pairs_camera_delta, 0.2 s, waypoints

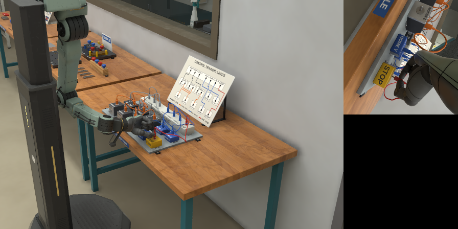R -78 92 2086, 94 34 -1, 15 -39 91, 0, tips 23 42 129, 25 66 132, 8 54 76, -13 52 67. Base. Camera 1078, 1 -90 -44

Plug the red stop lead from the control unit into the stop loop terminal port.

position x=+0 y=+7 z=+4 rotation rx=+0.0 ry=-0.1 rz=+0.1 thumb thumb_x=+2 thumb_y=+15 thumb_z=-8 index index_x=+3 index_y=-14 index_z=-9 middle middle_x=+0 middle_y=+0 middle_z=+0 ring ring_x=+0 ring_y=+0 ring_z=+0 | base forward=-1 left=+0 turn_left=+0.0
